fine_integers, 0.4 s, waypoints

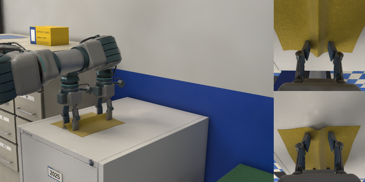R 635 -9 16, 0 0 -100, -2 -100 0, 44. L 465 -7 16, 0 0 -100, -2 -100 0, 44. Base. Camera -285 -963 443, 74 63 -24, 65 -76 3
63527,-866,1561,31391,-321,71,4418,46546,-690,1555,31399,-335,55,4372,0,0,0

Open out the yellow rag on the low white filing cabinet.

63570,-415,1312,31434,-249,18,2564,46591,-47,1350,31449,-275,3,2767,3,-54,-2
